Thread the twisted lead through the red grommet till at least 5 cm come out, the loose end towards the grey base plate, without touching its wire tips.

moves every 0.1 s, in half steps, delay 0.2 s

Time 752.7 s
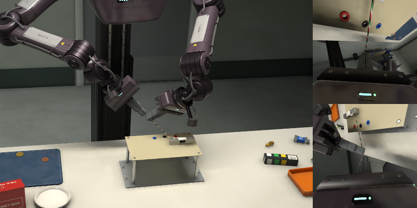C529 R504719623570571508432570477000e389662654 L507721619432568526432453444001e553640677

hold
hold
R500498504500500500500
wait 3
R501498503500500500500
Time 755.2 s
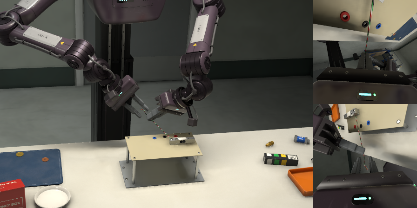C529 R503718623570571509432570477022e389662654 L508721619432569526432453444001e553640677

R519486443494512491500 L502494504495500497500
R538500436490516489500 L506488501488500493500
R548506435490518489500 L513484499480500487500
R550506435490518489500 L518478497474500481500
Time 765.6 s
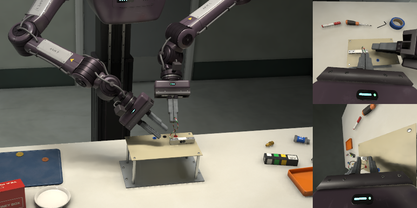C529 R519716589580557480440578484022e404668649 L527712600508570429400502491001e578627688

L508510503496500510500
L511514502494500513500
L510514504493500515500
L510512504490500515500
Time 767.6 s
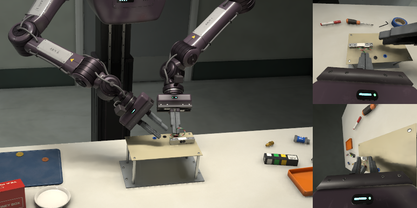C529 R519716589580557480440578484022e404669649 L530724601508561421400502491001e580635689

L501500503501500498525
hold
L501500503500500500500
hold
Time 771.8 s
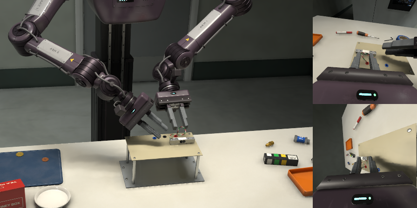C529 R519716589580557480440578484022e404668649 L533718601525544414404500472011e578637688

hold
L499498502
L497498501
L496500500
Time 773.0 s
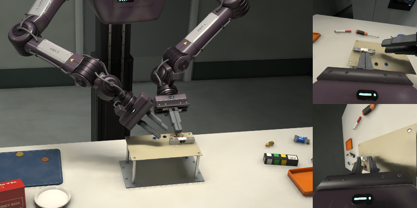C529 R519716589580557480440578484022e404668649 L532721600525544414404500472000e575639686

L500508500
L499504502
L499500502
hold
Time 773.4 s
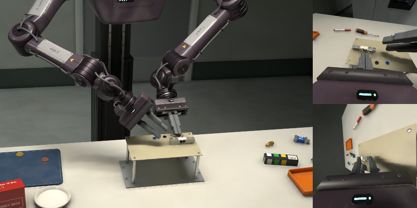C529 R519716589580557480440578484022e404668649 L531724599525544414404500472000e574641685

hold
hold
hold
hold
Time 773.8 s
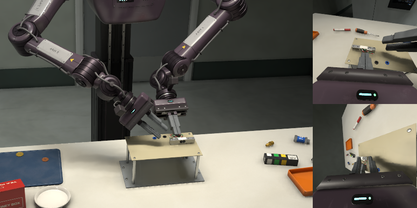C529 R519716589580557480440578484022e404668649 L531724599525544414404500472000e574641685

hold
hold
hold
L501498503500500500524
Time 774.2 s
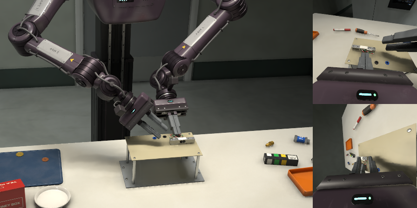C529 R519716589580557480440578484022e404668649 L531724599525544414404500472000e574641685

hold
hold
hold
hold
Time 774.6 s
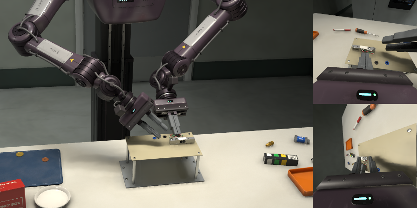C529 R519716589580557480440578484022e404668649 L531724599525544414404500472000e574641685

hold
L502498504
L500494512
L494490520
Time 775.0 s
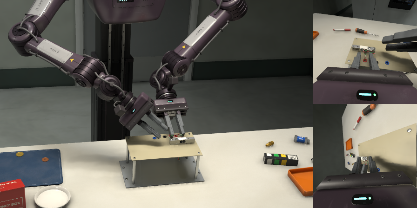C529 R519716589580557480440578484022e404668649 L531724599525544414404500472024e574641685

L493486531
L492484540500500500516
L490482543e513494506
L490482543e508494505
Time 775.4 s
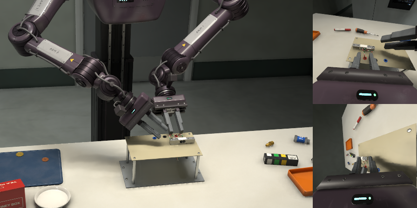C529 R519716589580557480440578484022e404668649 L530722604525544414404500472024e577640687

L492484535
L493488526
L497494517
L498496511
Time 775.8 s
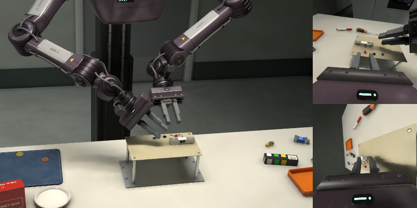C529 R519716589580557480440578484022e404668649 L528719611525544414404500472032e578639688

hold
L500498504
hold
hold
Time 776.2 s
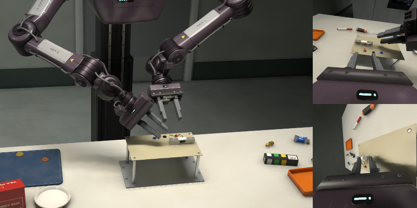C529 R519716589580557480440578484022e404668649 L527718614525544414404500472040e579640689

hold
R490484505500502500518
R478468510
R464452513
R458442514
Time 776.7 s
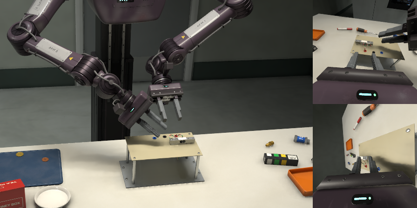C529 R518714590580557479440578484022e403668649 L527718614525544414404500472040e579640689

R462448512
R475464510
R489480507
hold
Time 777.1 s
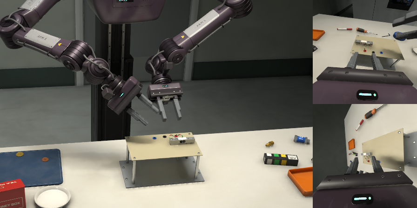C529 R509703592579557479440578484040e393663652 L527718614525544414404500472040e579640689

hold
hold
hold
hold
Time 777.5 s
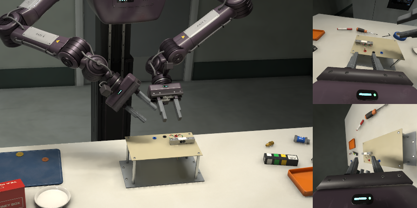C529 R509702592580557479440578484040e393663652 L527718614525544414404500472040e579640689

hold
hold
hold
hold
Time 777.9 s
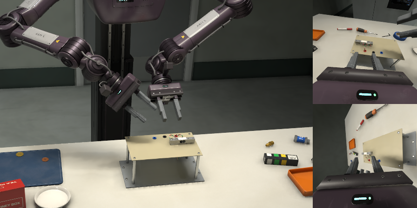C529 R509702592580557479440578484040e393663652 L527718614525544414404500472040e579640689

hold
hold
hold
hold
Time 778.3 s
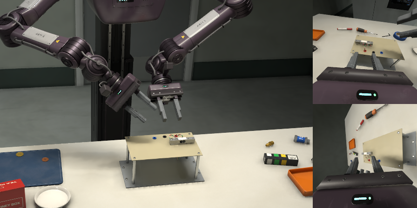C529 R509702592580557479440578484040e393663652 L527718614525544414404500472040e579640689

done
